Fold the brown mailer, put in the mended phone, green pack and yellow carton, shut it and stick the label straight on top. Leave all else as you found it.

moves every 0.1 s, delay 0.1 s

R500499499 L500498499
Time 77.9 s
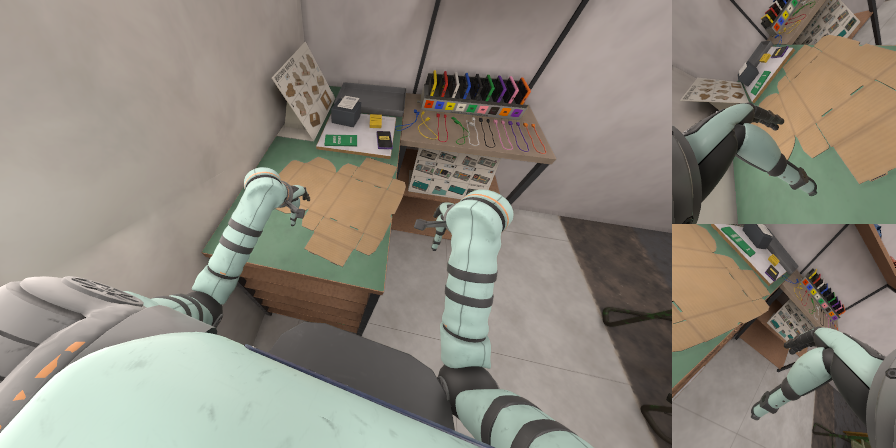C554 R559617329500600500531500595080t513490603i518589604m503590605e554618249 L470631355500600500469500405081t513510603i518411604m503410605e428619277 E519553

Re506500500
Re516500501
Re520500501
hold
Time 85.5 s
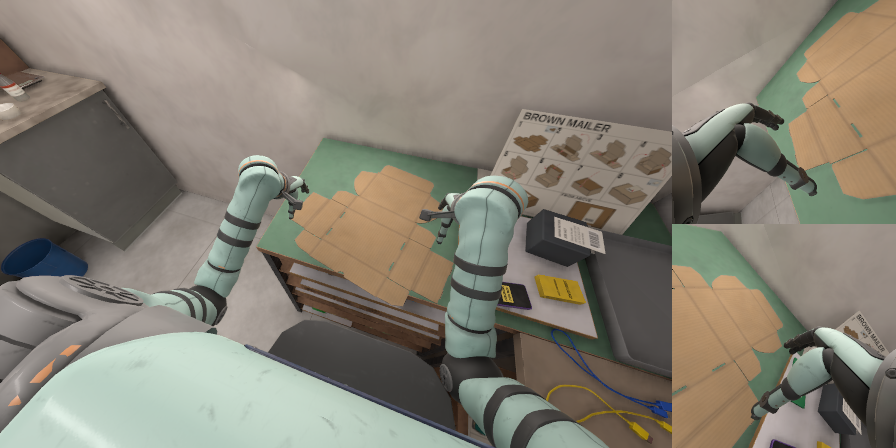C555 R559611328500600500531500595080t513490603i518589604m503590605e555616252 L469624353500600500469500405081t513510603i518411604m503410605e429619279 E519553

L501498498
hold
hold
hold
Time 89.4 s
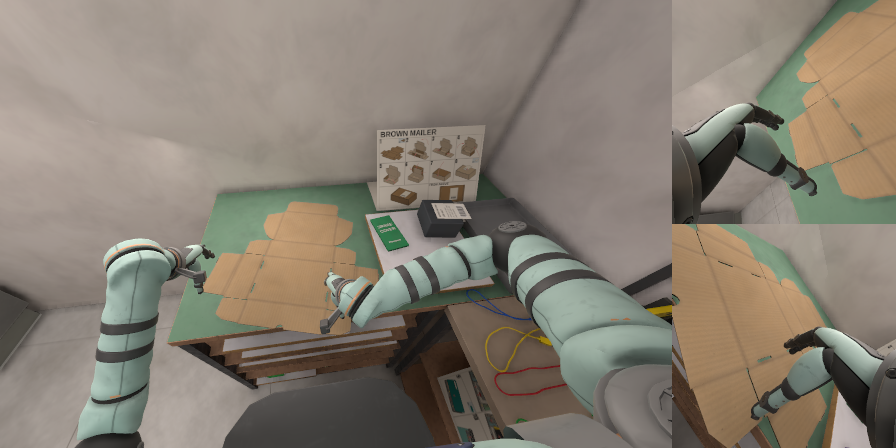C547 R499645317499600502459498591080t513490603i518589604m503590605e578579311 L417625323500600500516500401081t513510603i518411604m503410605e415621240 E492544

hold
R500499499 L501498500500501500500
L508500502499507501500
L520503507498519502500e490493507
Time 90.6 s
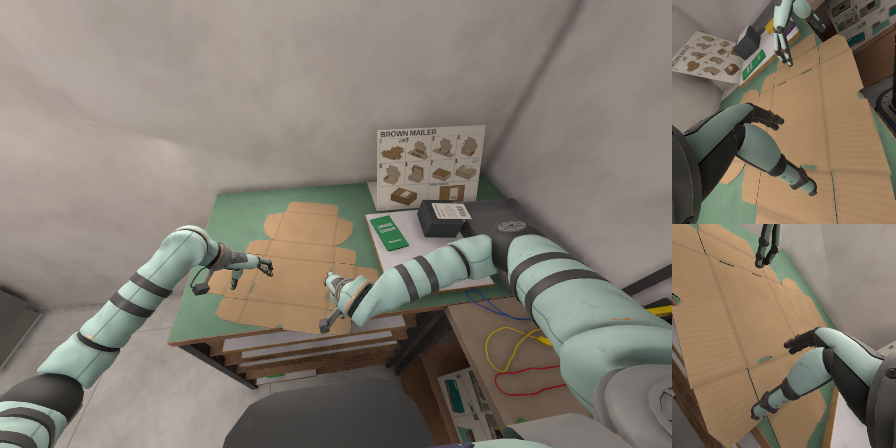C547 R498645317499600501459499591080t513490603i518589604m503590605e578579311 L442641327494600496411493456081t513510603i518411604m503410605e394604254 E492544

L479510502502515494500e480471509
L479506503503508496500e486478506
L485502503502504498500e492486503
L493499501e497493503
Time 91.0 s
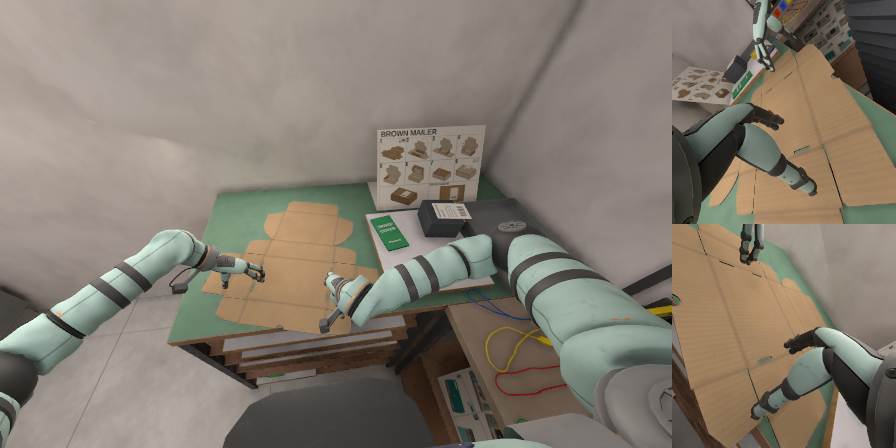C547 R499645317499600501459499591080t513490603i518589604m503590605e579579311 L434645328501600500403501475081t513510603i518411604m503410605e385591257 E492544

hold
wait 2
L501499499
hold
L502498498
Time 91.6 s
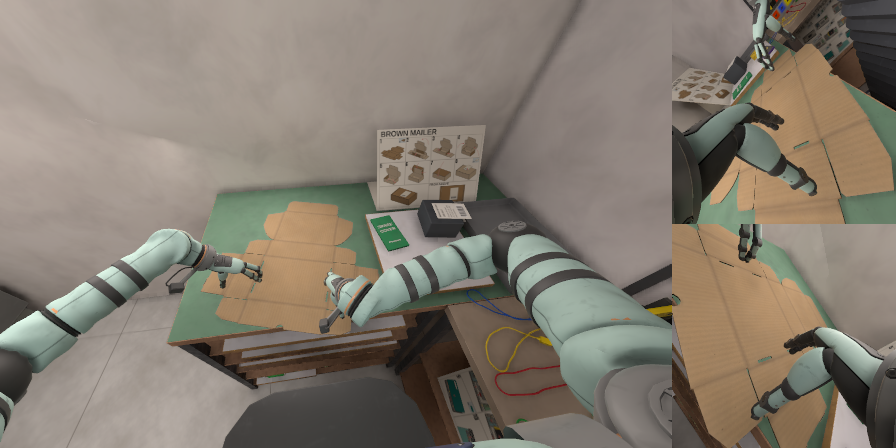C547 R498645317499600501459499591080t513490603i518589604m503590605e578579311 L433645328502600500403501475081t513510603i518411604m503410605e384590258 E492544

hold
hold
L501498499
R501498499 L501497499
Re500502501 L501497499501500500500e499502501
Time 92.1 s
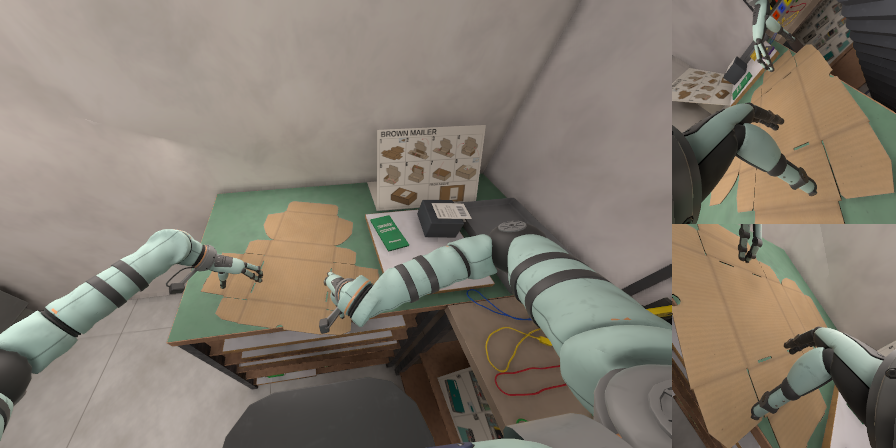C547 R498645317499600501459499591080t513490603i518589604m503590605e578579311 L433645328502600500403501475081t513510603i518411604m503410605e384590257 E492544

Re500504503 Le497504501
R500498499e501506505 Le496506502
Re501507506 L500497500e495506503
Re501508507 Le494508503
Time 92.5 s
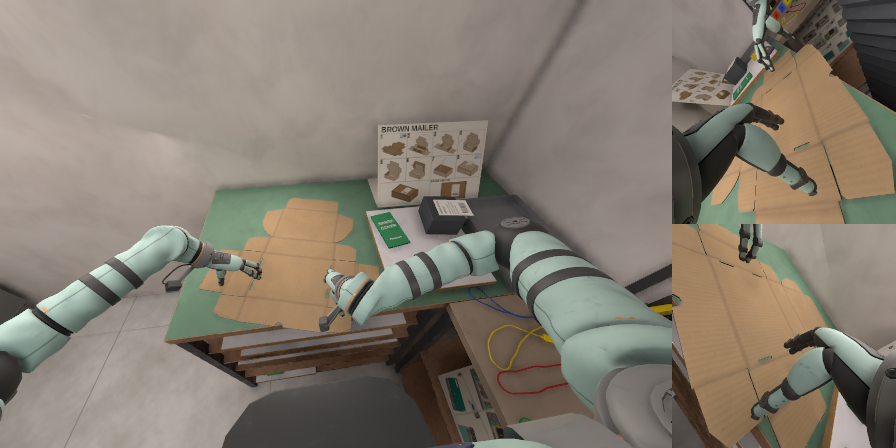C547 R499641316499600501459499591080t513490603i518589604m503590605e579577311 L433641326501600501403502475081t513510603i518411604m503410605e383587256 E492544

R501497500e501510508 Le493509503
Re501511508 Le492509504
Re500511509 Le492509504
Re499511510 Le493510504
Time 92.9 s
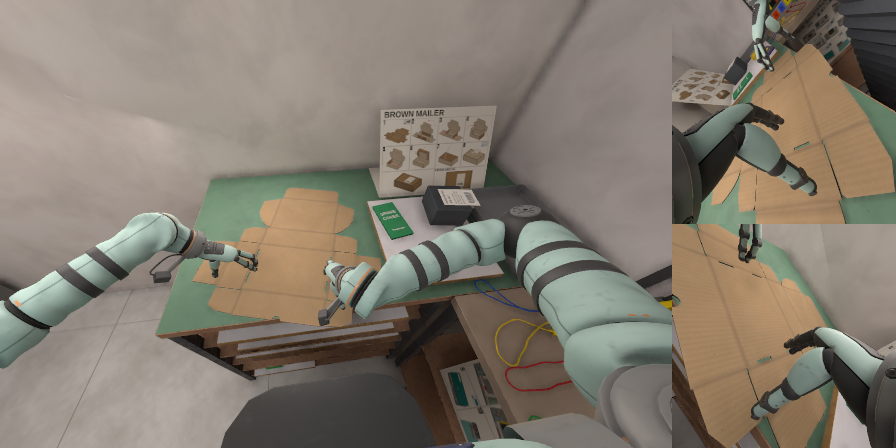C549 R499632313499600501459499591080t513490603i518589604m503590605e580572310 L434632323501600501403502475081t513510603i518411604m503410605e380582254 E492544

Re499511510 Le493510505
Re498511510 Le493510505
Re498511511 Le493510505
Re497509510 L501498499e494509505
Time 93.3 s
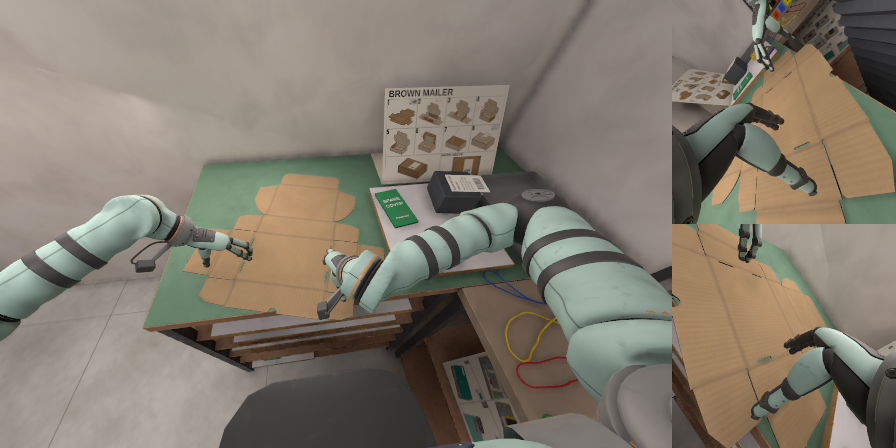C551 R500622308499600501459498591080t513490603i518589604m503590605e580567310 L434622318501600501403502475081t513510603i518411604m503410605e377576250 E492544

R500499499e497508509 L501499499e495508505
Re497506507 Le497507504
Re498505506 Le498506504
R501499499 L500499499
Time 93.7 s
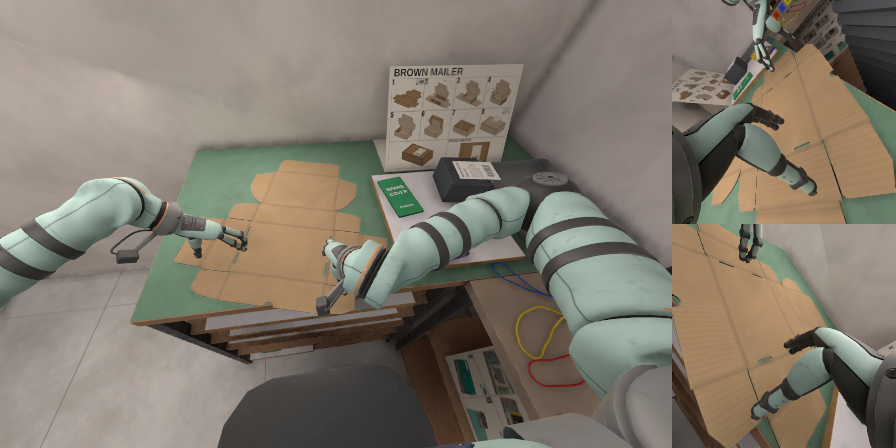C553 R501614304499600501459498591080t513490603i518589604m503590605e580563309 L435614314501600501403502475081t513510603i518411604m503410605e375571248 E492544

Re500503502 L500500499e500503502
hold
hold
hold
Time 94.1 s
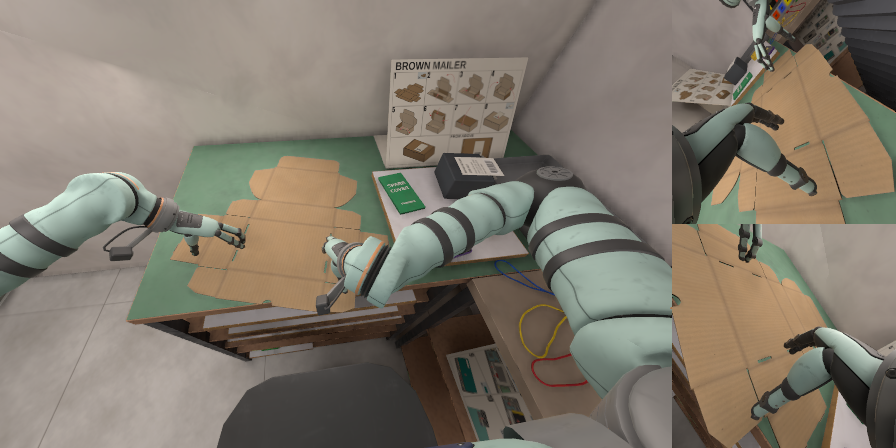C553 R501612303499600501459498591080t513490603i518589604m503590605e580562310 L435612313502600501403502475081t513510603i518411604m503410605e375570247 E492544

hold
R502507504 L501508499
R502515509 L501516499499500500500
R502520509 L501520499
R502520506 L501520499
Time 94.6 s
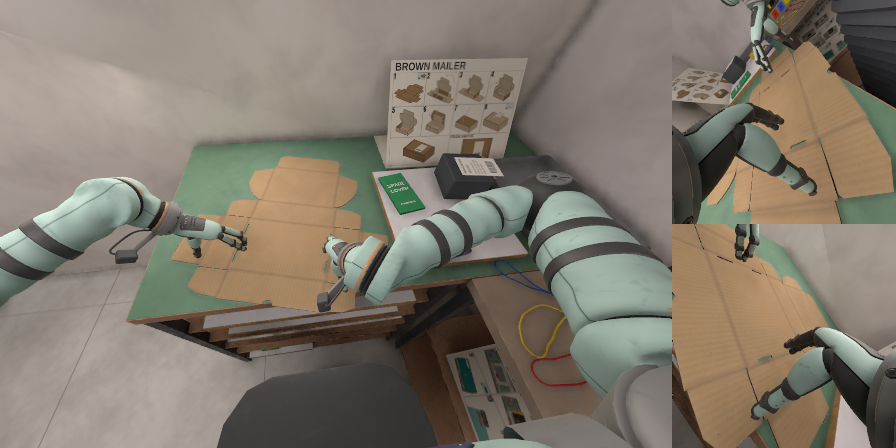C553 R501616305500600501459499591080t513490603i518589604m503590605e581564309 L435616313502600500403502475081t513510603i518411604m503410605e375572247 E492544

R502515503 L501515499
R501509500 L500508499
R500504499 L500503499
L501503499
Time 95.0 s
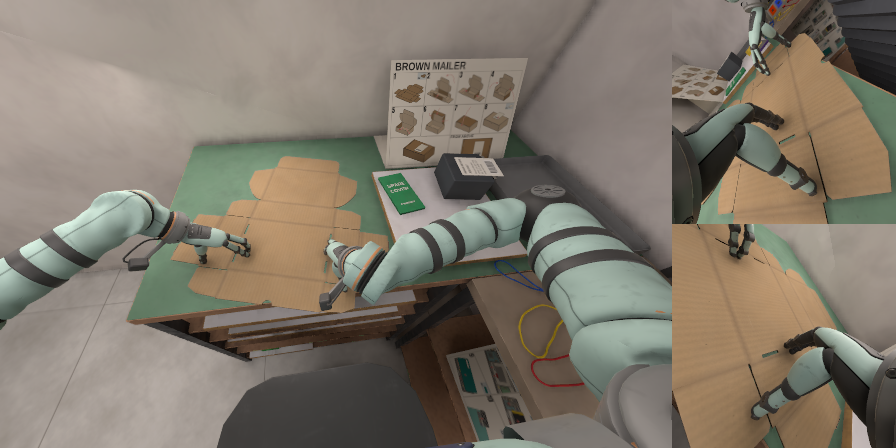C553 R501622307499600502459498591080t513490603i518589604m503590605e582569307 L435622314502600500403502475081t513510603i518411604m503410605e376576247 E492544

hold
hold
R501505499499500500500 L500505499
R501507500 L500507499t501500500
R499507502499498500500m501500501 L499507499499499501500
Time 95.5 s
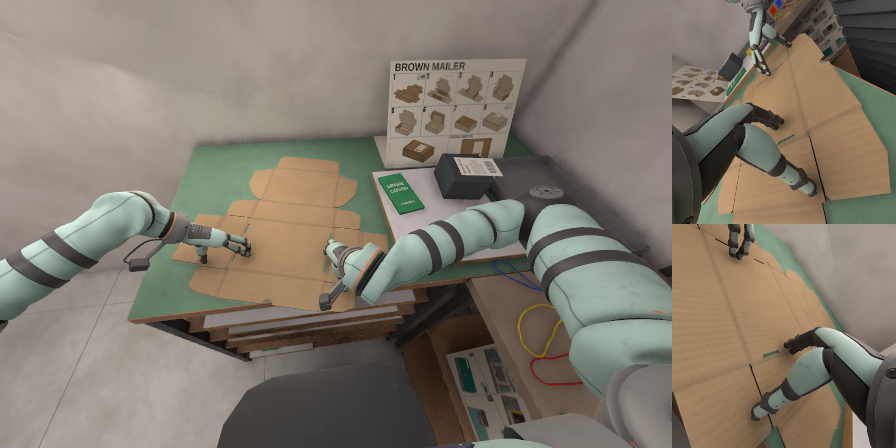C553 R501622308499600503459497591080t512489603i518589604m503590605e582569308 L435622314503600501403503475081t512511603i518411604m503410604e376576247 E492544

R497507506498496500500 L496507498499496501500m501501502
R495507512498493499500t501502501m502501502 L493507495499493501500
R493507517498490499500 L491507492499490501500t504500500
R491507521498488499500t499505502m502508502 L490507490499488501500t506501500
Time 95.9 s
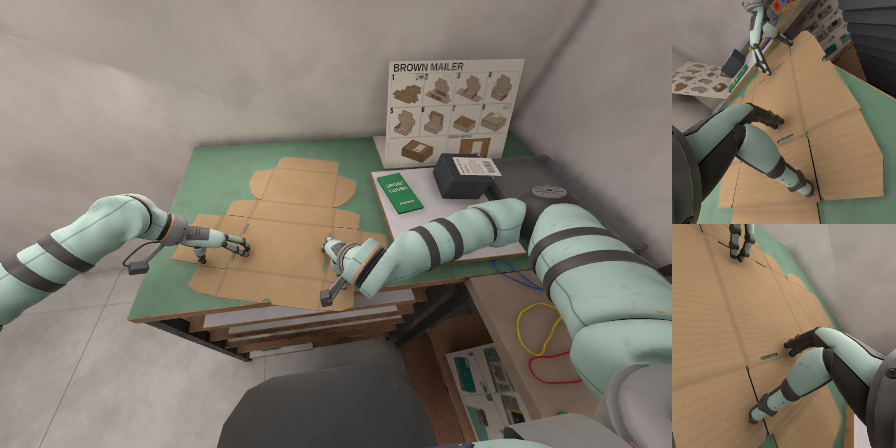C553 R499623311499600504454496589080t514486602i518589604m502582605e582568309 L433622314502600501405503470081t509510603i518411604m503407605e375576246 E492544

R491508522497487499500t499506502m502511501e502490502 L491507490498487500500t507501500m500506502
R492508519497488499500m502514501e501491502 L494507492498489500500t507501500m500507502
R494508515497491499500t498506502m502516500e500495501 L496507494499491500500t508501501m500507502
R497508509497495499500m502517500e499499501 L497507496m500507502
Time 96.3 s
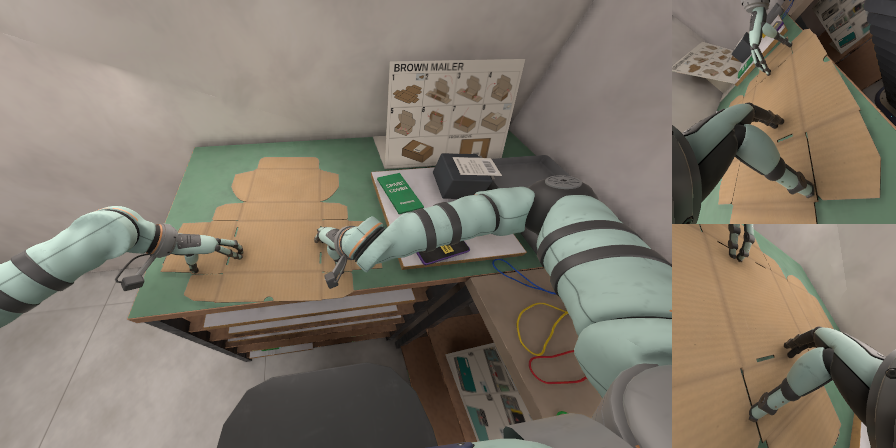C553 R496622319498600504439496579080t514488603i518589604m503581605e584564310 L431622310502600502411503454081t510511603i518411604m504407605e372574239 E492544

Rt498505501m502518498 L498507498498498501500t508499501m500507502
Rm501518498
Rm501518497 Lt508499501m501508502
Rm501518497
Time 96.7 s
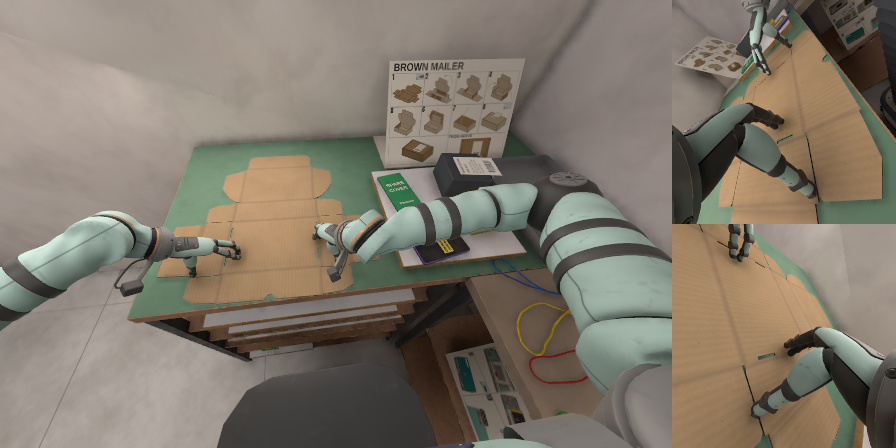C553 R496622321498600504436496577080t513491604i518589604m504586606e584563310 L431622309503600502413503450081t511512603i518411604m503408605e371573237 E492544

R500506500m499501499 Lt508498501m500509502
R499498497m499497501 L501500500
R496488494t499506502m499494501 L503491502m499510502
R489483487504503502500m499491501 L513485510499502501500t506497501
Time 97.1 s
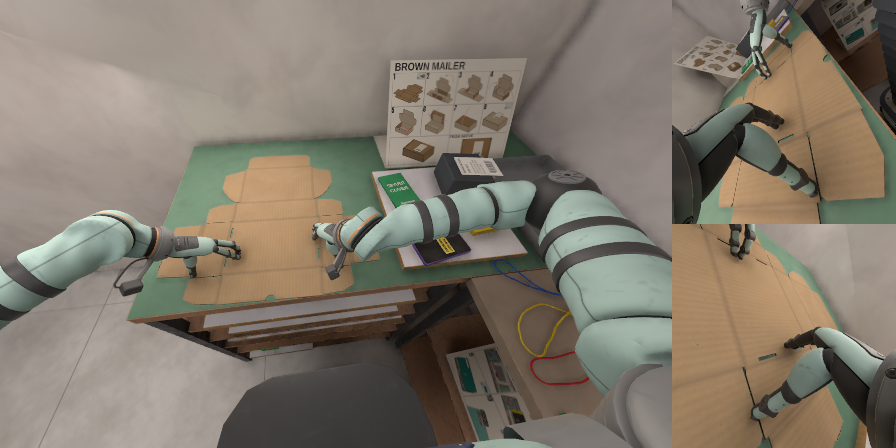C553 R496622320499600501436499577080t512489603i518590604m504600604e584562309 L431622309503600502413503450081t514512603i518411604m504409605e371573237 E492544

R484484477508508504500t501503501i500499500m500491501 L527484519500505501500t498499500m499499499
R479488468511511506500t501509500i500493501m500488500 L535487525500507501500t494500500m500494499
R474491463512513507500t501512500i500489501m500486500 L538491528500508500500m500494499
R471493460512513507500t500510499i500486500m500487500 L538493529500508500500t496501500
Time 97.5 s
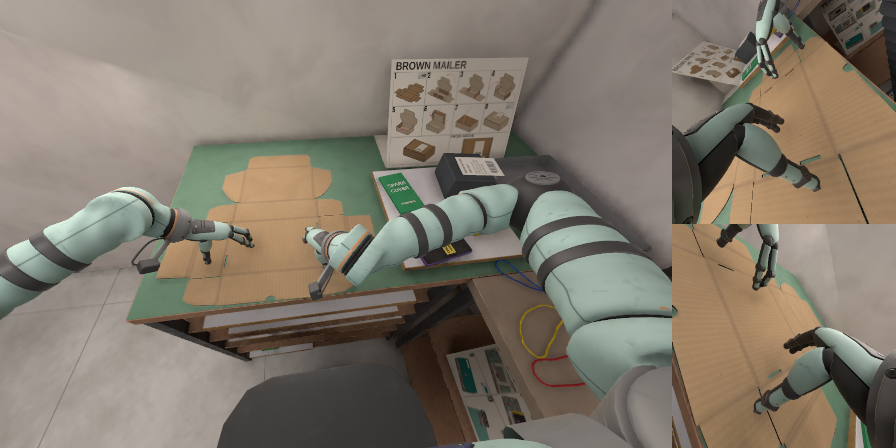C553 R489616311495599511444488582078t512497605i518586605m504588605e575566310 L441616316501600501410501456081t516509604i518411604m503414606e377574248 E492544

R470494460512513507500t500503499i500488500m500487500 L537494530500507500500
R473499464512511507500t500504500i500495500m500495500e452558469 L536498528500507500500
R477507470512509506500i500497500m500495500e466559459 L534504525501507500500
R485516479511506504500t500506500i500497500m500500501e481542466 L525511518501505500500
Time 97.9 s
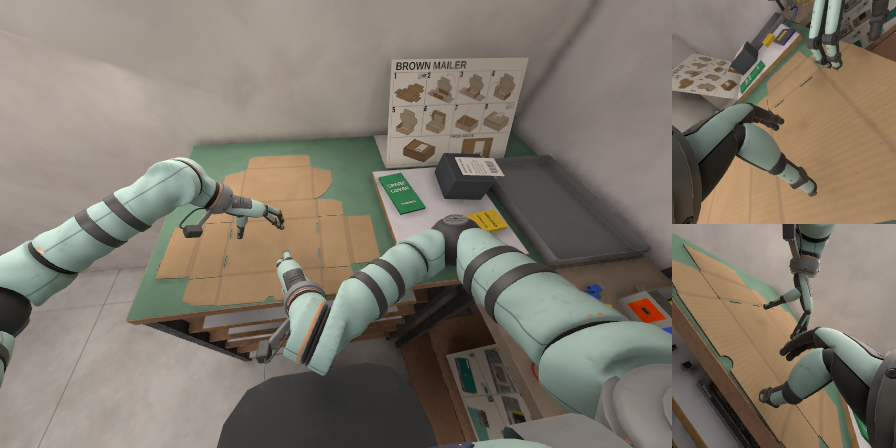C553 R476614295488595530463468587054t513506604i518572605m504573605e553588302 L457615329502600499406501467081t513511603i518411604m503411606e390576266 E492544

R492524489508503503500t500501500i500499500e494521481 L513518508
R496521496505500502500m500498500e500508492 L504517502
R498513498503499501500e501503497 L501512500
R499506499 L500507500
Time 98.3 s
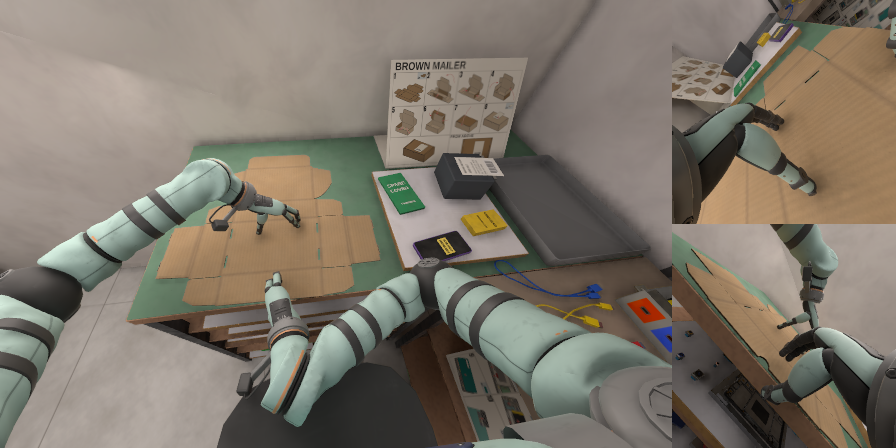C553 R471623289485590542470456584049t513509604i518570605m504572606e548601291 L463621335502600499404501471081t512510603i518411604m503411606e397580272 E492544

L500508499m500499500
L500508496
L500508492t501500500m500499501
L500508485499500501500
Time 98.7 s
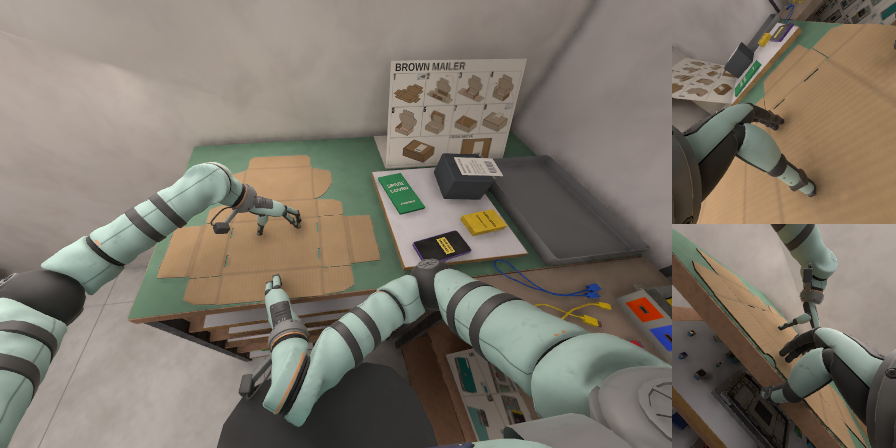C553 R471625290484589543469454584049t513509604i518570605m504570605e548601292 L463622335503600501404503471081t511511603i518411604m503411604e397581272 E492544

R501499499 L500508479t504500501
L500507479t507500501
L500507483t509500501m502502502
L500510489t510500501m503503502
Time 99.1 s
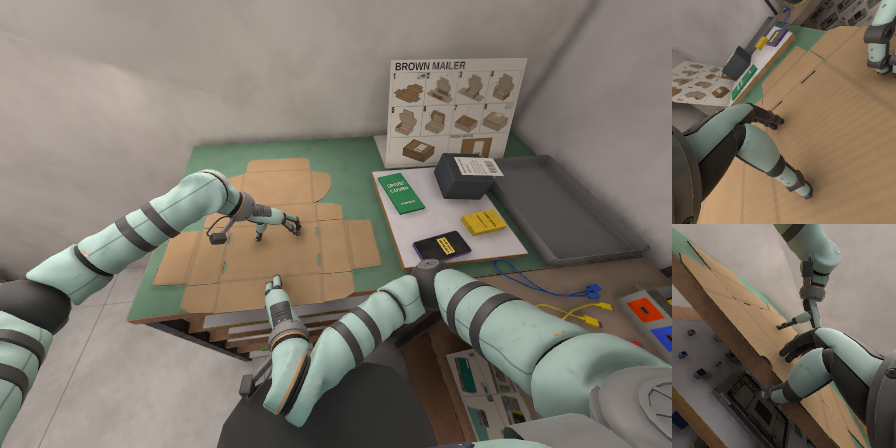C553 R471625289484589542469455584049t513509604i518570605m504570605e548602291 L464622330503600501404503471081t507510603i518411604m502408604e394582268 E492544

L500513494m503504502
L499514496t511500500
Lm504505502
Lt513500501
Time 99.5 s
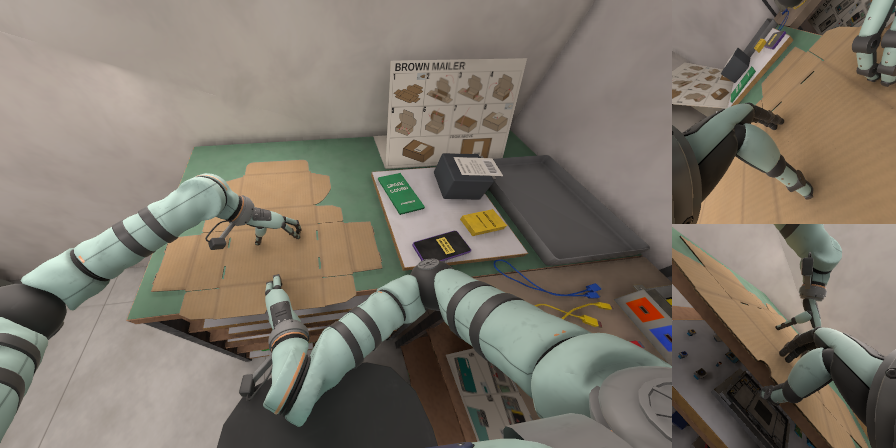C553 R471625290484589543469455584049t513509604i518570605m504570605e548601291 L464622327503600502404503471081t508511603i518411604m502408604e393582267 E492544

Lt514499501
Lt514499501m504506503
Lt515499501m504506503
Lt515498501
R500497500 Lt515498501m505507503
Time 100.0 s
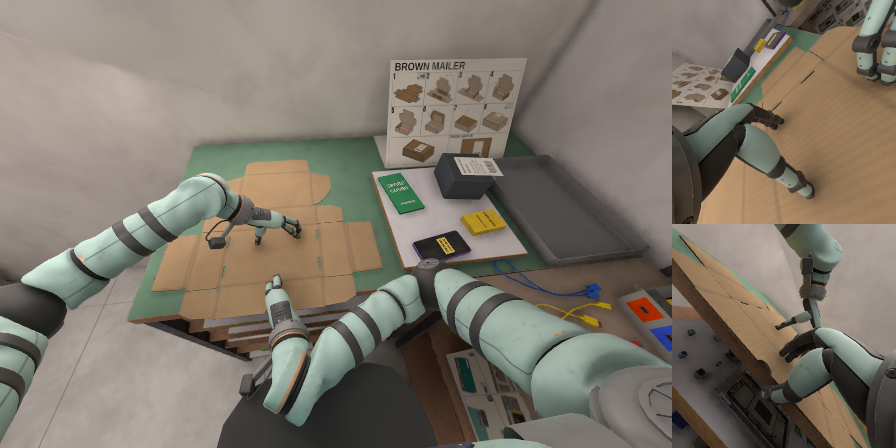C553 R471625290484589543469455584049t513509604i518570605m504570605e548601291 L464622328503600502404503471081t509511603i518411604m502408605e393582267 E492544

Lt516498501m505508503
hold
R500499499 L499515494
Lm504509503
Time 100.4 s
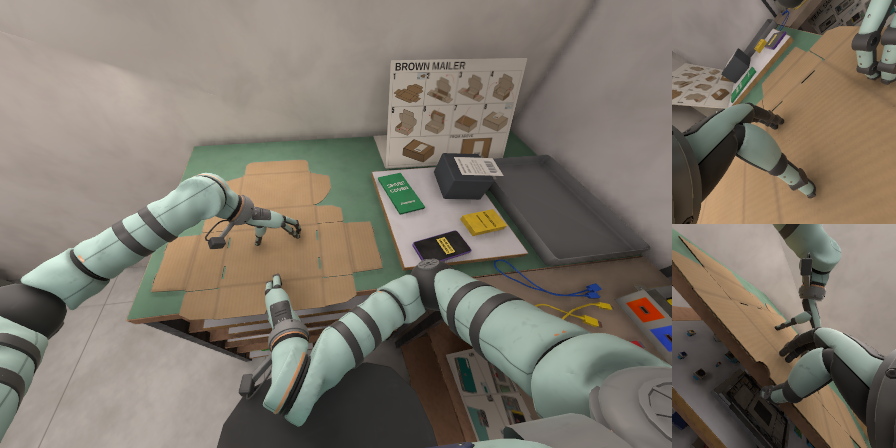C553 R471624290484589542469455584049t513509604i518570605m504570605e548602291 L464622328503600502404504471081t511511603i518411604m503408605e393582267 E492544

R501498499t500503500i500496500m500496500 Lt515497501
R503494499499500500500t500506500m500498500 Lm504510502
R505489498499499499500t500501500i500499500e506504496 Lt516497500
R504484500i500496500m500496500e504504496
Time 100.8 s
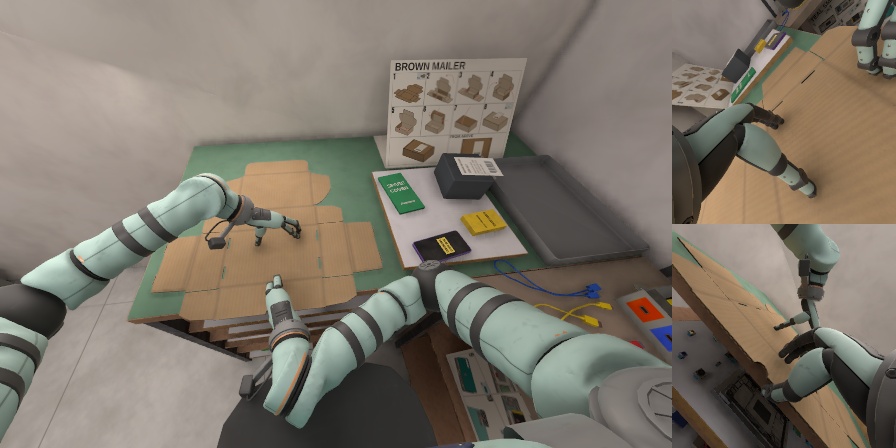C553 R471623289484590542469456584044t513511604i518567605m504568605e548602291 L464622328503600502404504471081t512512603i518411604m504409605e393582267 E492544

R501481503500500500500t500507500i500495500m500497500e500501499 Lm503510503
R499478507t501519498i500490499m500495499e498497503 Lt513495501
R499477512t501521497i500491499m500496499 Lm502511503
R498478517t502527493i500488497m500494498 Lt513495501
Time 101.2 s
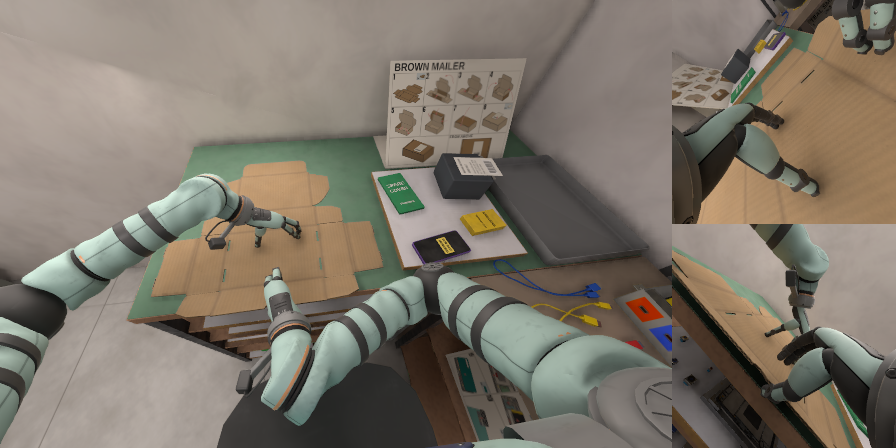C553 R472615291484590541468456584036t513513605i517560605m504564605e549603290 L464622328503600502404504471081t515512603i518411604m505409605e393583267 E492544

R498481521t501518495i500494498m500497499 Lt513495501
R497485525t501518495i500495498m500497499e502481518
R497490527t501509498i500501500m500501500e504476521 Lt512494501
R497497528t501511497i500499500m500499500e506475521 Lt513494501m501512503
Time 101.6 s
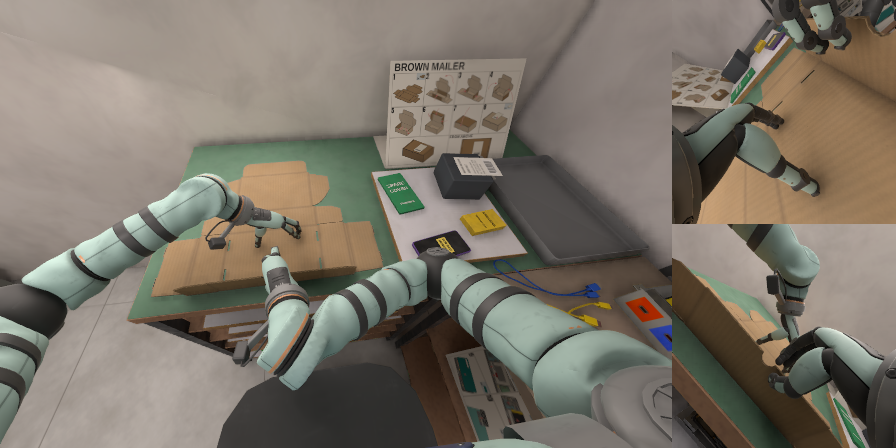C553 R471609299485590541468456584017t514526602i517552602m504559603e549598296 L464622328503600502404504472081t515512603i518411604m505409605e393582267 E492544

R497502527t500506498i500502501m500501500e507476518 Lt512494501
R498506524t500510498i500496500m500494500e507480514 Lt512493501m501513503
R499509520t499503500i500500501m500496501
R499508515t499501501m500496501 Lt511492502
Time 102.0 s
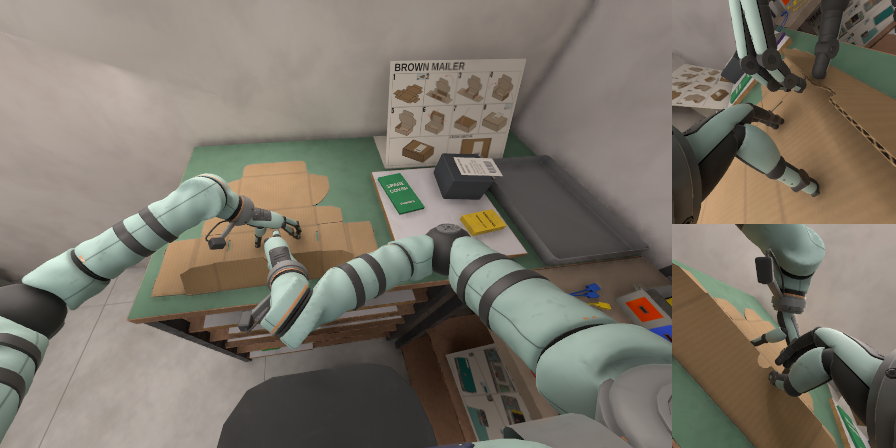C553 R469610310485590541468456584011t514530602i518550603m504557604e551588303 L464622328503600502404504472081t515512603i518411604m504409605e393582268 E492544

R499505510i500500501m500498501 Lt511492502m501514503
R499503507t498493502i500504502m500500501
R499501503t498491502i500506502m500503501 Lt511491502
R501496495t497491502 Lt512491502m502515503
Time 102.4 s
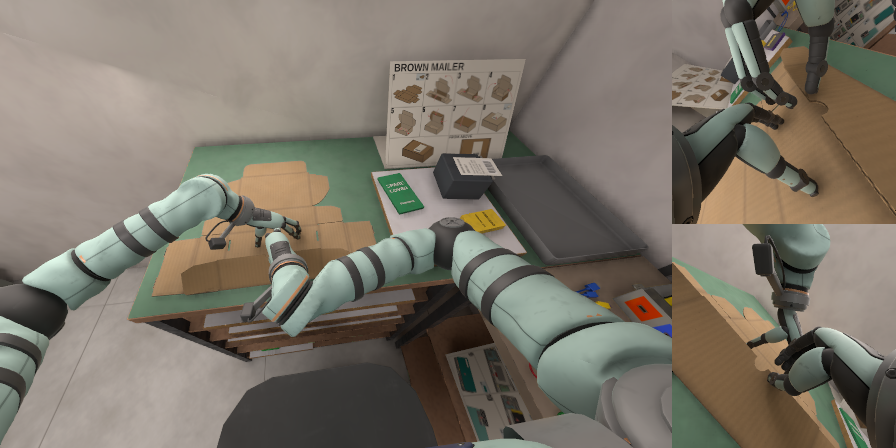C553 R469611313484590541469456584015t514526603i518553605m504555605e552586305 L464622328503600502404504472081t514512603i518411604m503409605e393583268 E492544

R502492486t497489501i500505500m500504500e496509494
R502491478500500500500t498491501e494514490 Lt511490502
R503493476t499493500e493518487 L498514498m500515502
R502495483t499494500i500503500m500503500 L497511504t510489502m500516502
